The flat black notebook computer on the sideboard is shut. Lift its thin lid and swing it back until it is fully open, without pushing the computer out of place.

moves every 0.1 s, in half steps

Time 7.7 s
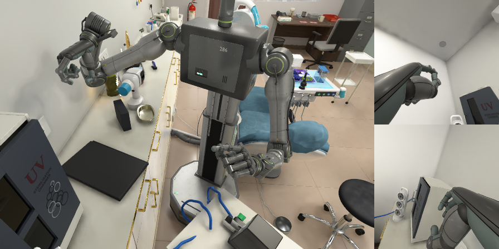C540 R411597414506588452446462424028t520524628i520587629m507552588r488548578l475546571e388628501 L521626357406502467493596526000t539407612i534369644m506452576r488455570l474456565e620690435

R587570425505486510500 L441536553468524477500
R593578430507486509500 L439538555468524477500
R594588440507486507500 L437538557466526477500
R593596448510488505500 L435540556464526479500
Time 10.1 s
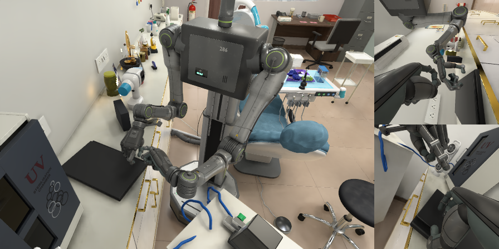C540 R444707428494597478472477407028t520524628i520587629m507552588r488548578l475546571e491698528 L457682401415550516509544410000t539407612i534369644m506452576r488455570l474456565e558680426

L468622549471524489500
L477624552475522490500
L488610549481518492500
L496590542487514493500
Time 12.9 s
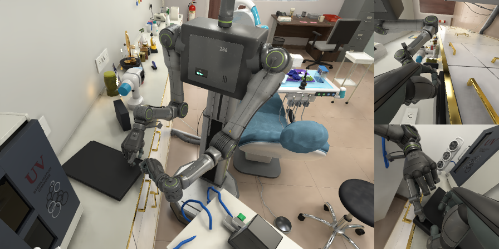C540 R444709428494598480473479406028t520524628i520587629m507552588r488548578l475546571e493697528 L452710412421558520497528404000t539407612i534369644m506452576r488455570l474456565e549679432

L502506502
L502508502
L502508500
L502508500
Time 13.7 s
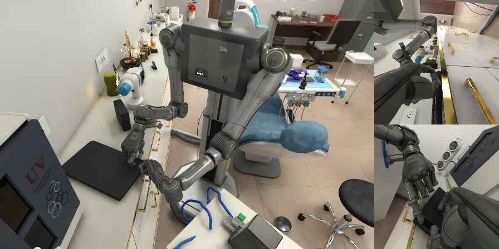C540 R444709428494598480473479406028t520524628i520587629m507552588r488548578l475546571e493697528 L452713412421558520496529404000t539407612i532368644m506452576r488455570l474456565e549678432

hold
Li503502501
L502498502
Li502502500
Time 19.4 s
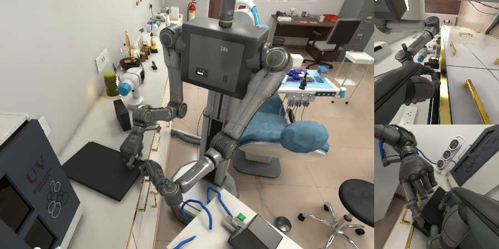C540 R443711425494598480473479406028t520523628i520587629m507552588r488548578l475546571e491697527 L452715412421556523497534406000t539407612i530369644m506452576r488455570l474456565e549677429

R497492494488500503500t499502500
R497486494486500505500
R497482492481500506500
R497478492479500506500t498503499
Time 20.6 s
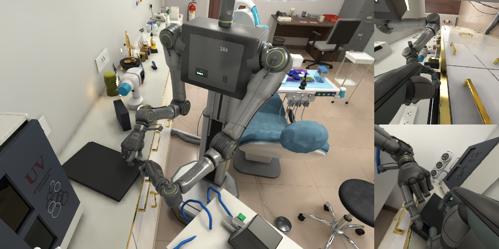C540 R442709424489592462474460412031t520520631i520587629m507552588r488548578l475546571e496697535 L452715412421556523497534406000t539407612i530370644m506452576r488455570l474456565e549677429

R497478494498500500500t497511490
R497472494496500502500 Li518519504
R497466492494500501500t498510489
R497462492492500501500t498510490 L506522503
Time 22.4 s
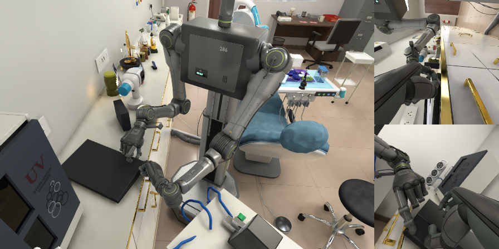C540 R441702423485585450478448418028t525524629i520587629m507552588r488548578l475546571e497697538 L452714411421557523497534406000t539407612i530374646m506452576r488455570l474456565e549677429

R503448494482502502500t500508492 Li521506500
R503450494482502502500 Li521505500
R503452494484502503500 Li522504499
R503458492488500501500 Li522504499
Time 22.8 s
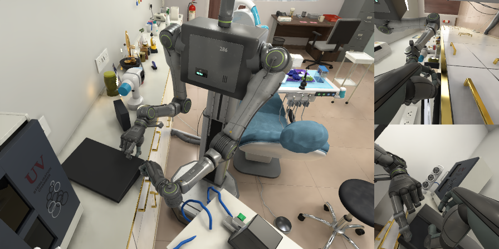C540 R441697423483581443479441422029t525523629i520587629m507552588r488548578l475546571e498697540 L452714411421557523497534406000t539407612i531372646m506452576r488455570l474456565e549677429

Rt500508492 Li522503499
Li522503499
R503474492496502498500
Rt499508492 Li522503498
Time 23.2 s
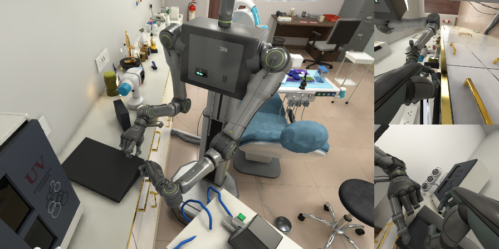C540 R441697423483580442479440423029t525523629i520587629m507552588r488548578l475546571e498697541 L452714411421557523497534406000t539407612i531371645m506452576r488455570l474456565e549677429

hold
R505482494t499509492 L505522508i523502498
R506496501
R510506505
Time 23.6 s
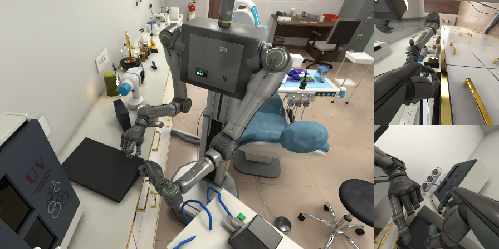C540 R441697423483579441479439424027t524524628i520587629m507552588r488548578l475546571e498697541 L452714411421557523497534406000t539407612i531370644m506452576r488455570l474456565e549677429

R511512511
R511514513 Li523503499
R509516513
R507520511t500501498 L505522508
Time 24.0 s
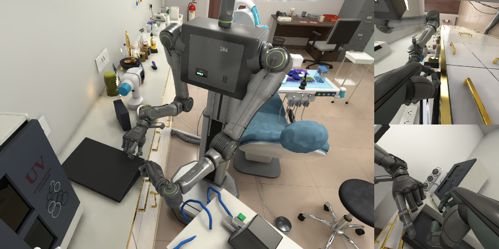C540 R443700425483579441478438424021t524531622i520587629m507552588r488548578l475546571e501697544 L452714411421557523497534406000t539407612i532368644m506452576r488455570l474456565e549677429

R502522504t500499501
R498520500500500500500t498494505
Rt496494505
Rt496495504
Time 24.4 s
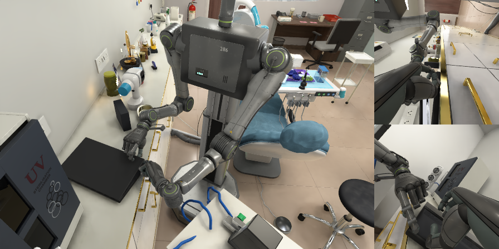C540 R443703425483579441478439424026t522526626i520587629m507552588r488548578l475546571e501697544 L452714411421557523497534406000t539407612i531368644m506452576r488455570l474456565e549677429

hold
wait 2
Li523504498
R500500498 L503516506
R499500494500498500500 L500506500i522505499
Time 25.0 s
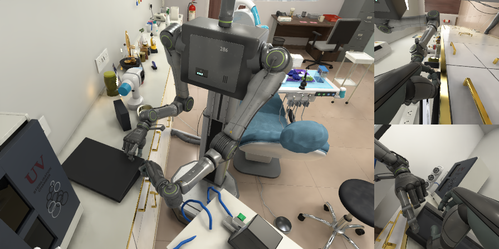C540 R443703425483579441478439424028t519524628i520587629m507552588r488548578l475546571e501697544 L452715411421557523497534406000t539407612i532368644m506452576r488455570l474456565e549677429

R495502490 L499496494
R493500485 L497488490
R492500479 L497488486i517506500
R492498475 L496492476i515508500
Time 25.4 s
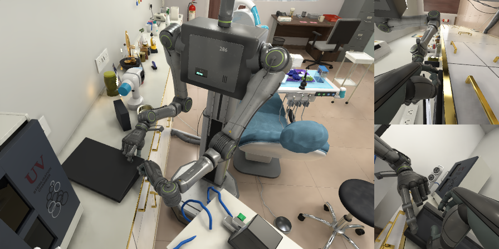C540 R441704423484579441479439424028t519524628i520587629m507552588r488548578l475546571e499697543 L450712410421557521498532405000t539407612i543367643m506452576r488455570l474456565e548676428

R492498473 L495498469i511508501
R492498475 L495506467i507509502
R492498477 L496514472i504509503
R495498484 L500518478i501511504
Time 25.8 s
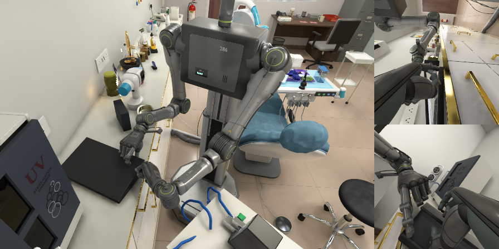C540 R440703419484579441479438424028t519524628i520587629m507552588r488548578l475546571e496698539 L449712406421558521498531405000t539407612i550361639m506452576r488455570l474456565e546673424

R497500490 L501518484i499512505
Li498517507
R500498498 Li499517507
Li498521509
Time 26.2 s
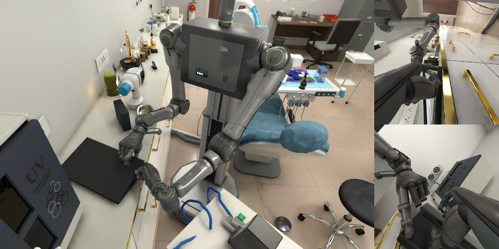C540 R439703417484579441479439424028t519524628i520587629m507552588r488548578l475546571e495698538 L449713404421558522497531405000t539407612i545358638m506452576r488455570l474456565e546672421

Li497521509
Li497522509
Li497523508
R500500500 Li497523508
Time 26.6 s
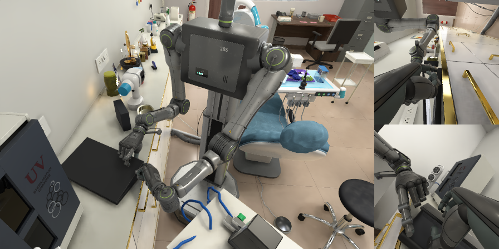C540 R439703417483579441479439424028t519524628i520587629m507552588r488548578l475546571e495698538 L450713404422558522496531405000t539407612i541361640m506452576r488455570l474456565e546671421

Li496524508
R498502500 Li496524508
Li496525508
Li495526507
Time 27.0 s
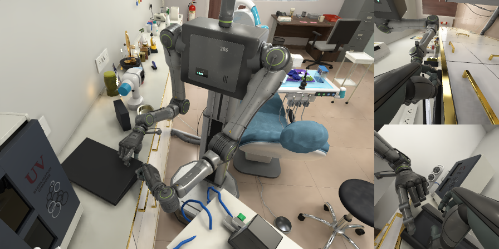C540 R439703417483579441479439424028t519524628i520587629m507552588r488548578l475546571e495698538 L450713404422558523495531405000t539407612i537365642m506452576r488455570l474456565e546671421

Li495527507
R500500500 Li496527507
hold
hold
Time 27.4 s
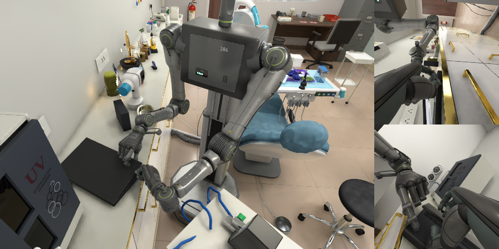C540 R439704417483579441479439424028t519524628i520587629m507552588r488548578l475546571e495698538 L449713404421558523495531405000t539407612i530376647m506452576r488455570l474456565e546671421

L498514498
L498520498
L498522498i504513503
L498522498i504512502
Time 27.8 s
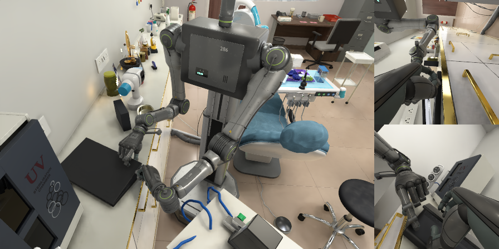C540 R439703417483579441479438424028t519524628i520587629m507552588r488548578l475546571e495698538 L449713404421557523495531405000t539407612i528376647m506452576r488455570l474456565e546671420

L498522498i506512503
L498522500
L498522502i509512503
L498522504
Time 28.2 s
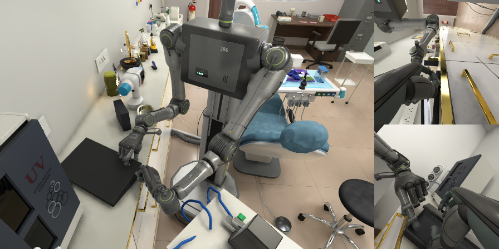C540 R439704417483579441479439424028t519524628i520587629m507552588r488548578l475546571e495698538 L449714404421557523496532405000t539407612i526373646m506452576r488455570l474456565e545670420

L498522504i511512503
L498524504i512511503
Li513511503
L498524504488498499500i514510502
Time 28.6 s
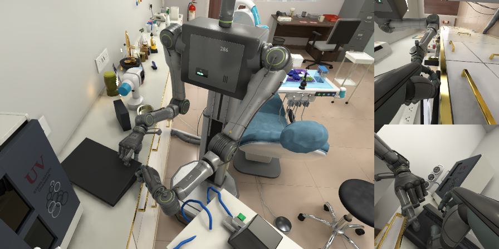C540 R439704417483579441479439424028t519524628i520587629m507552588r488548578l475546571e495698538 L449715403421556523496533406000t539407612i526372646m506452576r488455570l474456565e545670419

Li515510502
Li516510502
Li517511502
Li518511503
hold
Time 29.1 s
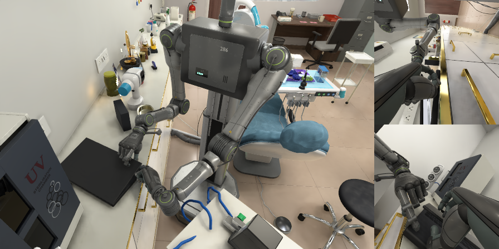C540 R439704417483579441479439424028t519524628i520587629m507552588r488548578l475546571e495698538 L449715403421556524496534406000t539407612i528370645m506452576r488455570l474456565e545670419

Li519512503
L501524510i520511502
L503524514
L506526521i521511502
L508526527
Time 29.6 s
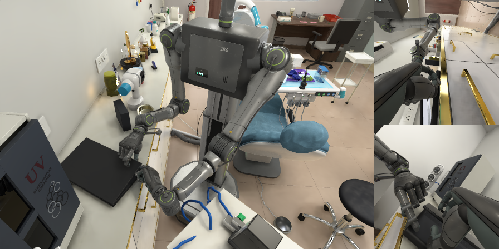C540 R439704417483579441479439424028t519524628i520587629m507552588r488548578l475546571e495698538 L450715404420556523497535406000t539407612i527372645m506452576r488455570l474456565e546670419

L511528535
L512528541i523507501
L512528545
L514526545i526505500
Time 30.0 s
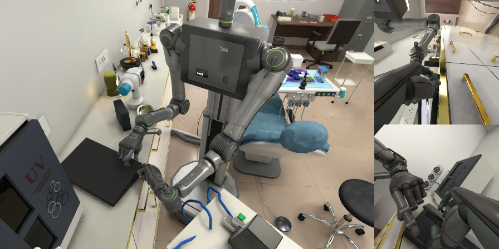C540 R439704417483579441479439424028t519524628i520587629m507552588r488548578l475546571e495698538 L451715408420556523497535406000t539407612i523376646m506452576r488455570l474456565e548674424

L514526543i527504500
L513528539
L511526531i528502499
Li529501499
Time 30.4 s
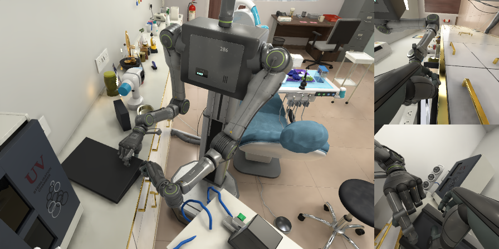C540 R439704417483579441479439424028t519524628i520587629m507552588r488548578l475546571e495698538 L452716412420556523497534406000t539407612i521376646m506452576r488455570l474456565e549678430

Li530500499
Li531499498
Li531499498
Li532498498
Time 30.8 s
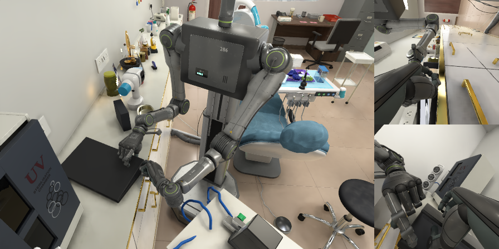C540 R439704417483579441479439424028t519524628i520587629m507552588r488548578l475546571e495698538 L452716412420556522498534406000t539407612i521372645m506452576r488455570l474456565e549678431

L505520510
L501508506i532501499
L500496500
L497486494i531502498
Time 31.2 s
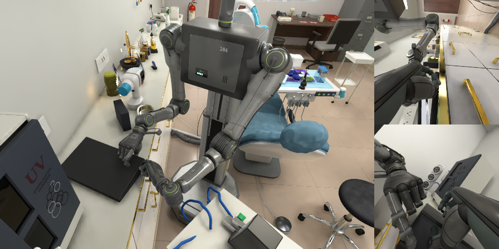C540 R439704417483579441479439424028t519524628i520587629m507552588r488548578l475546571e495698538 L452715412420557522498533406000t539407612i527368644m506452576r488455570l474456565e549678431

L497478490i528502498
L501476488i523503498
L505476486i518504499
R504498500 L506480478
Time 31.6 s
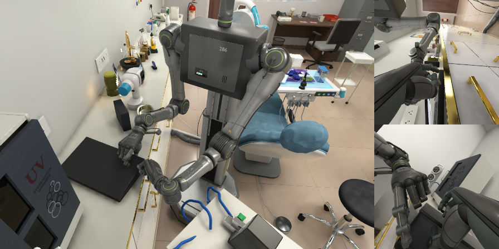C540 R439704417484579441479439424028t519524628i520587629m507552588r488548578l475546571e495698538 L451711410421558520498531405000t539407612i548367642m506452576r488455570l474456565e548677430

L501484470i507504501
L495490461i501504501
L492496459i497505502
L491500467i495506503
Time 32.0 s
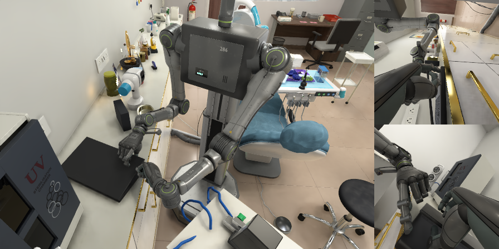C540 R439704417484579441479439424028t519524628i520587629m507552588r488548578l475546571e495698538 L450709405421558520497529404000t539407612i550369642m506452576r488455570l474456565e547674425

R502500500 L494502477i494504503
Li494504502
Li495503502
L500498500i496502501
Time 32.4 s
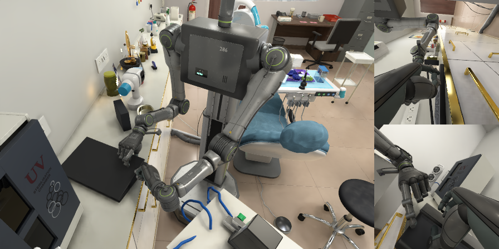C540 R439704417483579441479439424028t519524628i520587629m507552588r488548578l475546571e495698538 L449710402421558520497529404000t539407612i542373645m506452576r488455570l474456565e546672421

R502498502 Li495499500
Li493497499
Li494496499
hold
